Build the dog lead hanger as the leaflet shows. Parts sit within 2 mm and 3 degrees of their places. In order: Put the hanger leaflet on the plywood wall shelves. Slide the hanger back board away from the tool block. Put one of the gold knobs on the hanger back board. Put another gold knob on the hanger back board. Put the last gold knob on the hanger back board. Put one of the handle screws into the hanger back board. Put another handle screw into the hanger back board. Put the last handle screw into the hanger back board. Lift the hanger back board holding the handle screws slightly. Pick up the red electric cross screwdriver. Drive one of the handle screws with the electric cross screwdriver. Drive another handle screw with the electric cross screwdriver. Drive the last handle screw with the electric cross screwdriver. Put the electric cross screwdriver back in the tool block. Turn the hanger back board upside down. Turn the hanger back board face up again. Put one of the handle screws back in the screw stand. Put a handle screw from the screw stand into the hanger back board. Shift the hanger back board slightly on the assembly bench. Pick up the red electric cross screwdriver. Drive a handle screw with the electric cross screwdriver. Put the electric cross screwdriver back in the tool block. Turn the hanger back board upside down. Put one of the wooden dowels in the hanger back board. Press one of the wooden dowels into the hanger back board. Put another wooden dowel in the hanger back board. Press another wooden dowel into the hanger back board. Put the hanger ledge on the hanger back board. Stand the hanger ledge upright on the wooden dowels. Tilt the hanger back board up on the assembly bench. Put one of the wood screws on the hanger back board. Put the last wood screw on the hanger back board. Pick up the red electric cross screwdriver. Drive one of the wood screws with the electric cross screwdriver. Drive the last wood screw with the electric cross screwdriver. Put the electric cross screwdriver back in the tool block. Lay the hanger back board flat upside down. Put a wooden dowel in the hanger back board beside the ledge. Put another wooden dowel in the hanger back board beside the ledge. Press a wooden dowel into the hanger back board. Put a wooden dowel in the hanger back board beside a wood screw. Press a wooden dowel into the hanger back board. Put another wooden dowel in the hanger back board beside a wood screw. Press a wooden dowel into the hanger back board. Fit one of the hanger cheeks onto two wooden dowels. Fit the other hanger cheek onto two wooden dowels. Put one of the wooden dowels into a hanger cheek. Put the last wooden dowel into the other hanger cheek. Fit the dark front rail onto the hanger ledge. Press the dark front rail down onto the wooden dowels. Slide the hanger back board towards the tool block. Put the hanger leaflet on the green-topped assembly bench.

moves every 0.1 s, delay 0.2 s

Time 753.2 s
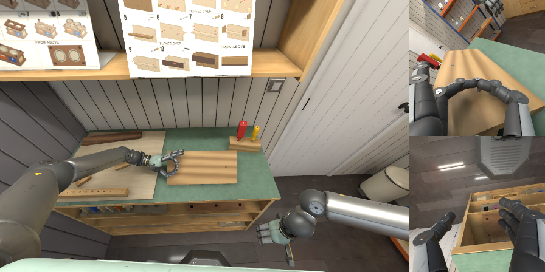C547 R571684275500600500400500505083t500449645i523549646m500550647r477550647e635581254 L463671350595527488471573439000t500510629i523411640m500494631r477408637e393592295 E502547

Lt500496497i500499499m500503499r500502502
Li500502501m500504498r500504503
Li500502501r500505503
Li500504502r500503502
Li500505503r500503501
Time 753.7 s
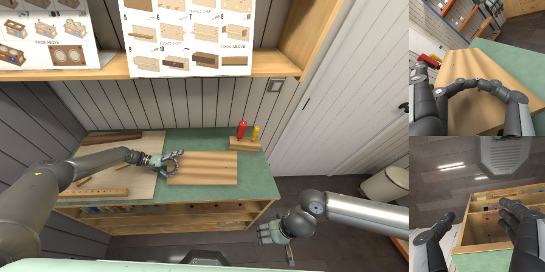C547 R571684275500600500400500505083t500449645i523549646m500550647r477550647e635581254 L463671350595527488471574439000t500510629i523409638m500494631r477410639e393592295 E502547

Li500505503r500503501
Li500505503
Lr500504502
hold
hold
